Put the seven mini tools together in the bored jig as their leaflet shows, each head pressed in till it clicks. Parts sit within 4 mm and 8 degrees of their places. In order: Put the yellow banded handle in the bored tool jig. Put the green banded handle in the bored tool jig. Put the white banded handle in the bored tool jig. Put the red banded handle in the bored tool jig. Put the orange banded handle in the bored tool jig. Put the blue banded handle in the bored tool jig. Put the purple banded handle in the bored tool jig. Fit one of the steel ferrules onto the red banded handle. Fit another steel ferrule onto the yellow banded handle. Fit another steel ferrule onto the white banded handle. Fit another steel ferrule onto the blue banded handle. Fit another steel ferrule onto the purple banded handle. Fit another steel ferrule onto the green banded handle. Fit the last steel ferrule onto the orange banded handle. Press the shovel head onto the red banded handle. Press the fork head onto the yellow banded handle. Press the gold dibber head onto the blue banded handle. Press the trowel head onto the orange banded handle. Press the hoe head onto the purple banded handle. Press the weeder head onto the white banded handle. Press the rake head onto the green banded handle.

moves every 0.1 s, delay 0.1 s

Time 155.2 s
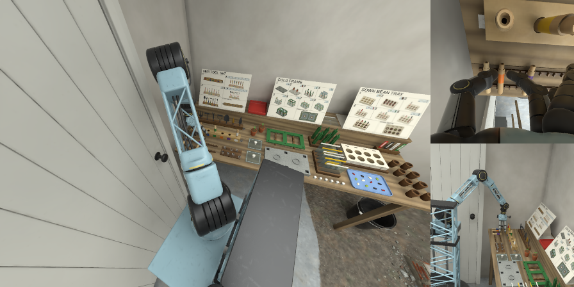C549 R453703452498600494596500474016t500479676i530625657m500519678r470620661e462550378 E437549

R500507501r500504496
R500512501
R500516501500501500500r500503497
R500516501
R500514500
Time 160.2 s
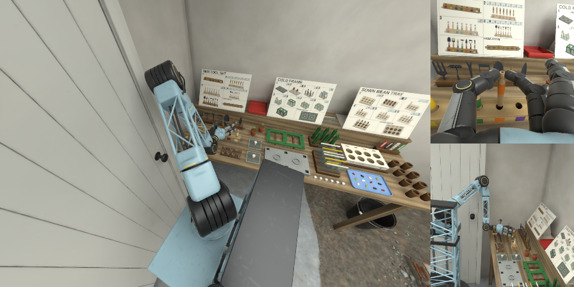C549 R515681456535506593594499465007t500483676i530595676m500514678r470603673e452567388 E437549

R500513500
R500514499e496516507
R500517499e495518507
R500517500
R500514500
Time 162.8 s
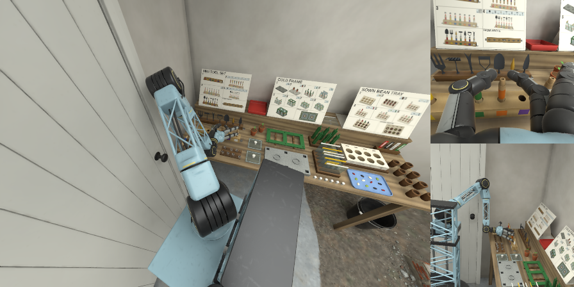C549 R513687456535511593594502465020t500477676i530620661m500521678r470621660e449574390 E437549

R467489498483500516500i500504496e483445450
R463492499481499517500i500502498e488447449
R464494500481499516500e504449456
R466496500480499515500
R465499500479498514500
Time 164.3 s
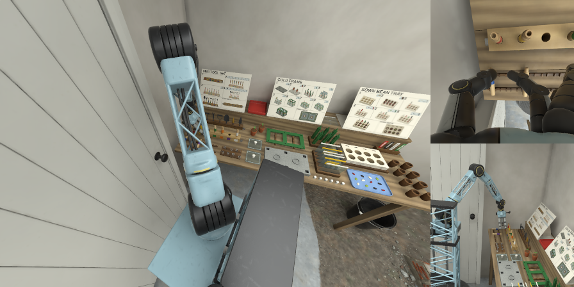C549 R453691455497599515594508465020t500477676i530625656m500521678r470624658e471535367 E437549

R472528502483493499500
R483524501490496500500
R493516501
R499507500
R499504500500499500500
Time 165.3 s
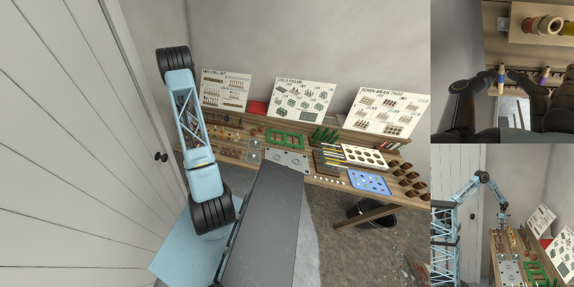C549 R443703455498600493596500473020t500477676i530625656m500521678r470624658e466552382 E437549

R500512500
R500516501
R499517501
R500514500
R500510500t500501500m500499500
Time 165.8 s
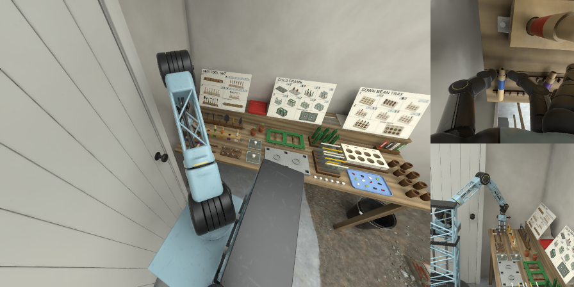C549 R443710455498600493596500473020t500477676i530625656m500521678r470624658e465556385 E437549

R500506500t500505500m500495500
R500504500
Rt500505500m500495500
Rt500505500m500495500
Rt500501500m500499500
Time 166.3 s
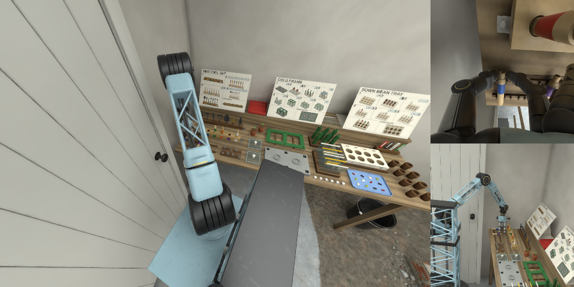C549 R443713456498600493596500473011t500482676i530625656m500516678r470624658e465558386 E437549

Rt500503498i500497502m500493497r500499500
Rt500507496i500493506m500487494r500495504
Rt500510496i500493506m500484493r500492507
Ri500492506m500486494r500493506
Ri500492506r500493505
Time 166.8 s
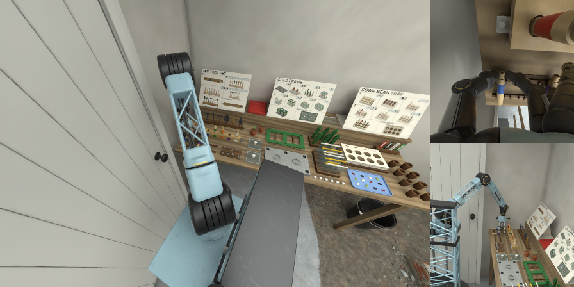C549 R443713456499600493596500473008t500482675i530619662m500514677r470617664e465558386 E437549

R500500500t500510496i500492506r500493505
R500494500i500492505r500495504
R500487500501500501500i500492505
R502479499506501503500i500492505
R505473499513501505500i500492505r500499500
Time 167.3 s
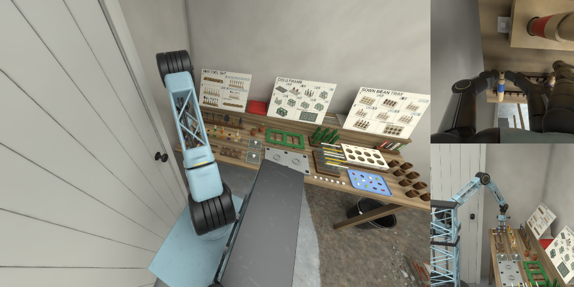C549 R443709456498600495596501473008t500482675i530606670m500513677r470608670e465556385 E437549

R511469500520501506500i500492504m500487495
R516468500524501506500r500498501
R519471500526502504500i500496502r500495503
R521475501526503502500i500497501r500494503
R520479501526503500500
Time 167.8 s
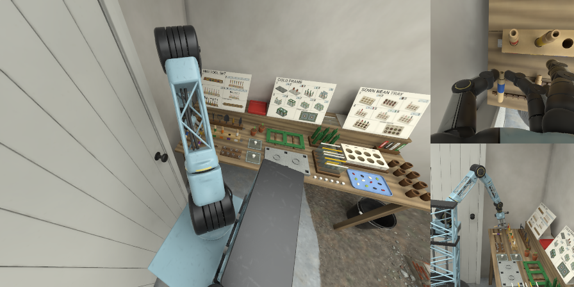C549 R450693457489593534595520475008t500482675i530597675m500513677r470604672e473537370 E437549

R522483502526503498500r500496502
R523485502526503496500r500496502e472496485
R524486503526504493500e462504490
R525487504526504490500e457512497
R529488504527505487500r500498501
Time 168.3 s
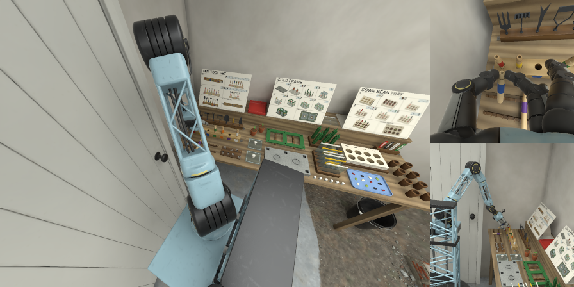C549 R463683459497568573595524481008t500483675i530595676m500513677r470598675e466531360 E437549

R530489505527506485500
R532490506527507483500
R533491507526508482500
R531493507523508482500
R522495505516507488500
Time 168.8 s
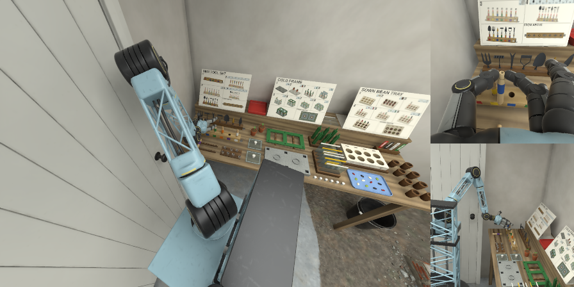C549 R480676462519526595598505478008t500483675i530595676m500513677r470596676e445546367 E437549

R514497503509505494500
R508499502
R504501501502501499500
R502500501
hold
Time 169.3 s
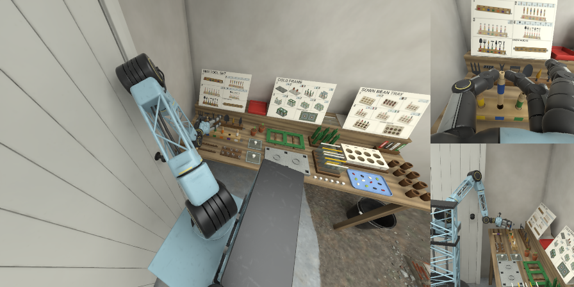C549 R486675464526513596596500474008t500483675i530595676m500513677r470596676e438557372 E437549

hold
hold
R500503502501500499500
R501506502502500499500
R501513502502500499500
R501518501
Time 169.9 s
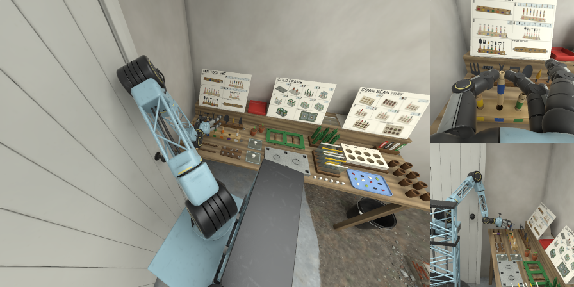C549 R486676465526511596596499473008t500483675i530595676m500513677r470596676e437560374 E437549

R501518500
R501514500
R500513500
R500514500
R499518500500500500500e494518507
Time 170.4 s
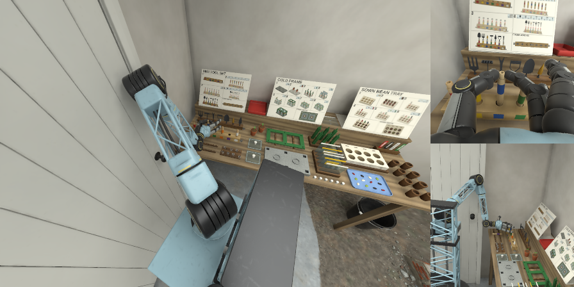C549 R486684465527510596596499473008t500483675i530595676m500513677r470596676e435568379 E437549

R498520500t500511496m500488496r500499500e493519507
R497501502
hold
hold
hold
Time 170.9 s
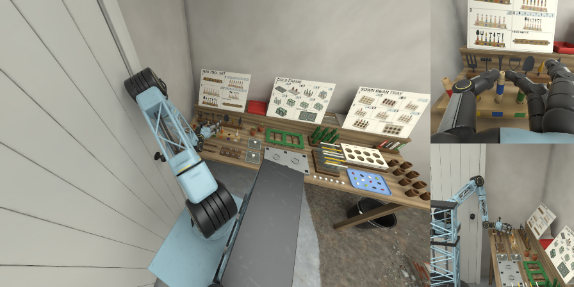C549 R486686466527510596596500473008t500483675i530595676m500514677r470595676e433571381 E437549

hold
R497502502
Re507497503
R497502501e514495506
Re515495506
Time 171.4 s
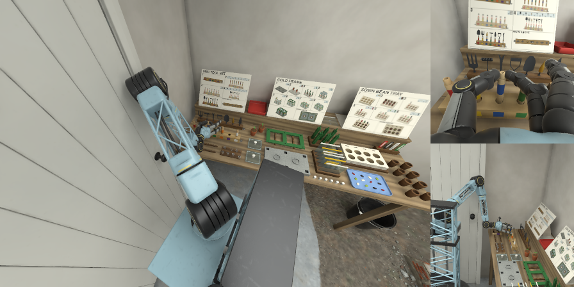C549 R487686465527510596596500473007t500483675i530595676m500514678r470595676e436570381 E437549

hold
R500501500e515494506
hold
hold
hold
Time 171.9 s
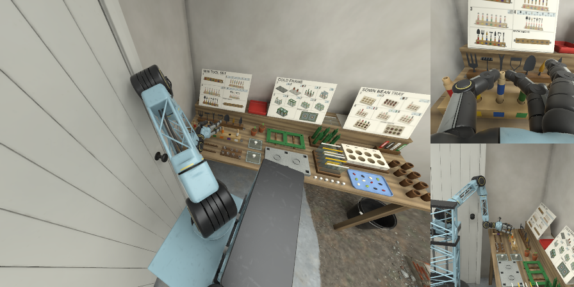C549 R487687465527510596596499473007t500483675i530595676m500514678r470595676e439569382 E437549

hold
Re504499502
Re513496505
Re520494508
Re523495509
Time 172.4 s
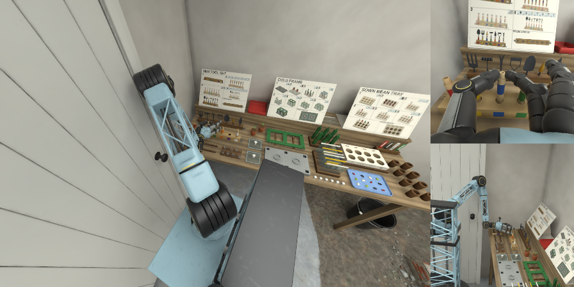C549 R487687465527510596596499473007t500483675i530595676m500514678r470595676e442568383 E437549

R500500500500500500500e523494508
Re523495508
R500499500e518496506
hold
hold
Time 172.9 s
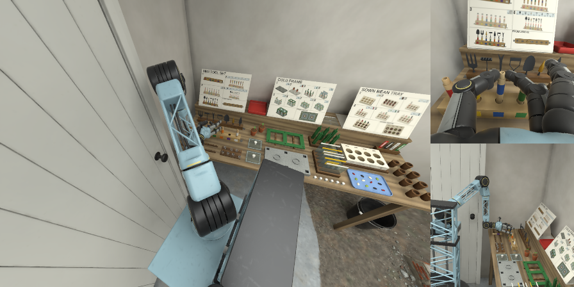C549 R487687465527510596596499473007t500483675i530595676m500514678r470595676e453566387 E437549

hold
hold
R500507499
R499513499
R499513500
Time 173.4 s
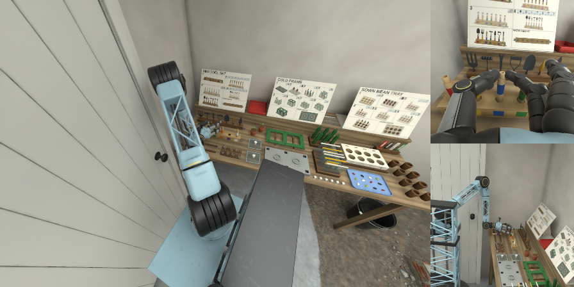C549 R487689465527510596596499473007t500483675i530595676m500514678r470595676e454567388 E437549

R499509500
hold
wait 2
Rt500507497m500490496r500499500
Rt500502499m500496499r500499500
Rt500499500m500501500r500501500
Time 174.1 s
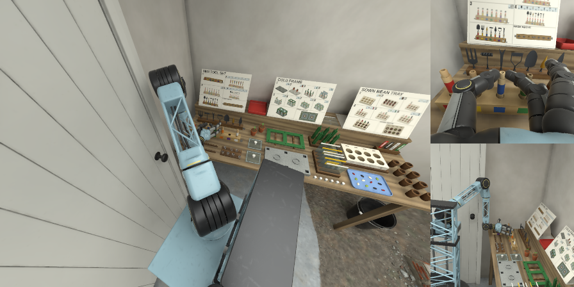C549 R487692465527510596596499473009t500483675i530595676m500515678r470594676e453571390 E437549

Rr500501500
Rt500499500m500501500
Rm500501500
Rt500497500m500503500
Rt500494500i500510495m500505500r500509495
Rt500494500i500517491m500505500r500517491
R500500500t500496500i500517490r500519488
R501499500t500500501i500515490m500501500r500515490
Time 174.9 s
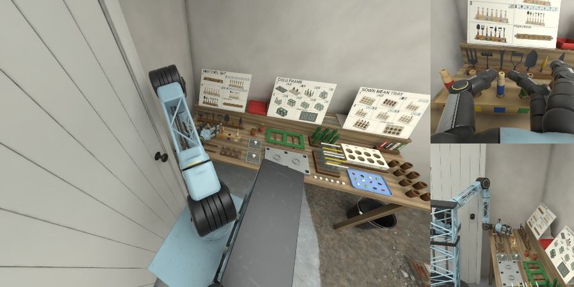C549 R486692465527510596596499473021t500476676i530607670m500521678r470602673e453571390 E437549

R502493499t500501500i500512492m500499500r500518488
R502487498498501501500m500499500r500517488
R501486495492500505500r500519486
R500490493486500509500r500521484
R497494490481500511500r500518487
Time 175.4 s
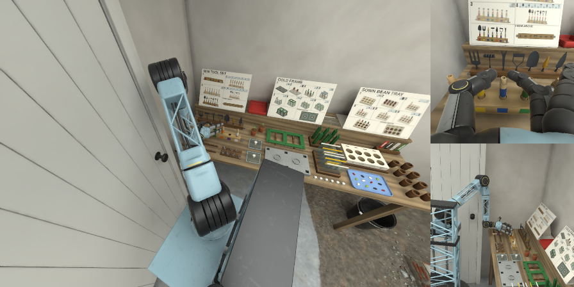C549 R486688464525518595596504474020t500477676i530621660m500521678r470613666e456563387 E437549

R492496490478499513500i500501499r500508493
R491498489477498514500i500502498r500499500
R492499489476498514500i500503497r500499501
R492501489475498513500r500501499
R492502489475497511500e533471475
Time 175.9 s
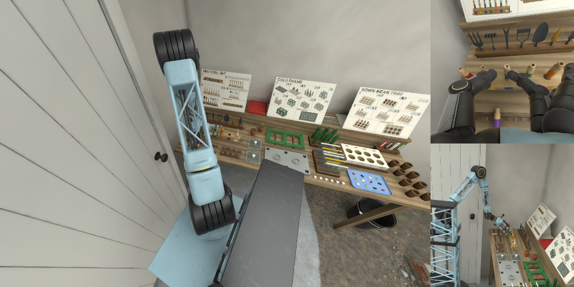C549 R482688458514558580594517471020t500477676i530623658m500521678r470623659e472539372 E437549

R492502490475497510500i500501499r500502498e528479481
R493503492475497508500
R492505493475496506500
R492507492475496505500
R492507493475495503500
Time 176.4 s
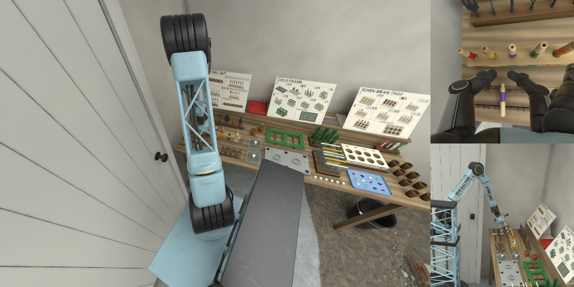C549 R477691453500588548593517468020t500477676i530624657m500521678r470623659e481530363 E437549

R491509494475495502500e485512512
R491512494475495500500e491519520
R494517494473495497500e487527528
R494520495475494496500e484533531
R495518497483496497500e488526524
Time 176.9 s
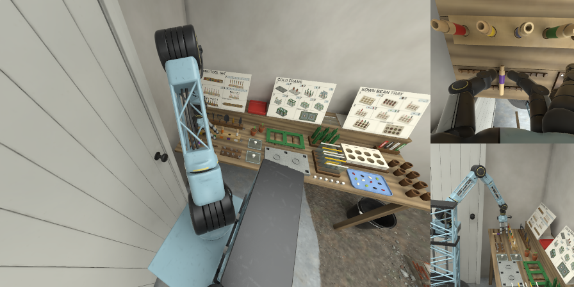C549 R473698448498600504596503472020t500477676i530624657m500521678r470623659e474537371 E437549

R499513498492499498500e494516514
R500507499e498507507
R499505500e499504503
hold
R500501500
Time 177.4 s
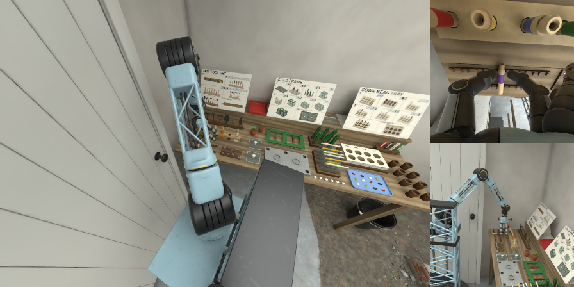C549 R472703447501600493596497474020t500477676i530624657m500521678r470623659e471545378 E437549

hold
hold
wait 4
R499499500
hold
hold
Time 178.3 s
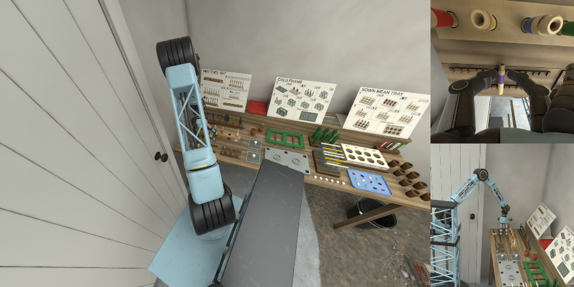C549 R472703447501600493596498474020t500477676i530624657m500521678r470623659e471545378 E437549

hold
R500506499
R500512498
R500517499499501500500
R501518499
